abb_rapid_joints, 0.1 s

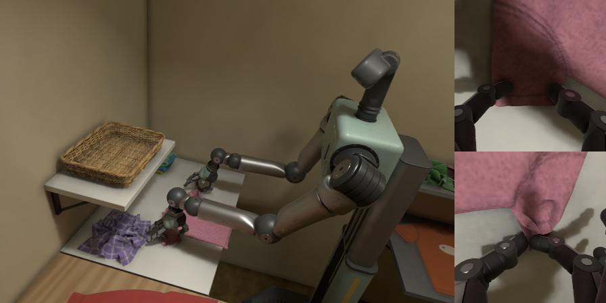R joints 14 0 -4 81 1 -78 2, 616 -212 826, 30 0 -95, 95 2 30, 0, tips 0 -11 143, 23 78 145, 0 6 143, -23 78 145. L joints 27 -7 -5 64 -6 -86 40, 628 121 826, 8 -8 -99, -88 -47 -3, 36, tips 0 28 145, 23 -103 129, 0 -26 146, -23 -99 133. Torso joints 865. Base. Camera 309 959 1833, 14 -83 -53, -96 -25 13
T_ROB_R: MoveAbsJ [14.0,0.0,-4.0,81.1,1.4,-77.5,1.6], vmax, fine, tool0;
T_ROB_R: g_MoveTo 0.0;
T_ROB_R: Set_thumb [0.0,-11.0,142.9];
T_ROB_R: Set_index [23.0,77.8,145.0];
T_ROB_R: Set_middle [0.0,5.9,142.5];
T_ROB_R: Set_ring [-23.0,77.7,144.9];
T_ROB_L: MoveAbsJ [26.6,-6.5,-4.5,63.7,-5.8,-85.6,40.2], vmax, fine, tool0;
T_ROB_L: g_MoveTo 35.7;
T_ROB_L: Set_thumb [0.0,27.8,145.1];
T_ROB_L: Set_index [23.0,-102.9,128.7];
T_ROB_L: Set_middle [0.0,-25.6,146.4];
T_ROB_L: Set_ring [-23.0,-98.7,132.6];
Set_torso [864.6];
Set_base [0.0,0.0,0.0];

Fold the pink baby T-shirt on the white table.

T_ROB_R: Set_thumb [0.0,11.7,130.4];
T_ROB_R: Set_index [23.0,77.9,144.9];
T_ROB_R: Set_middle [0.0,-24.8,122.3];
T_ROB_R: Set_ring [-23.0,77.4,145.0];
T_ROB_L: MoveAbsJ [26.5,-6.5,-4.8,63.4,-5.3,-85.1,40.7], vmax, fine, tool0;
T_ROB_L: g_MoveTo 36.2;
T_ROB_L: Set_thumb [0.0,28.3,144.5];
T_ROB_L: Set_index [23.0,-102.8,128.7];
T_ROB_L: Set_middle [0.0,-26.0,146.4];
T_ROB_L: Set_ring [-23.0,-103.5,128.0];
Set_base [-0.2,0.0,0.0];
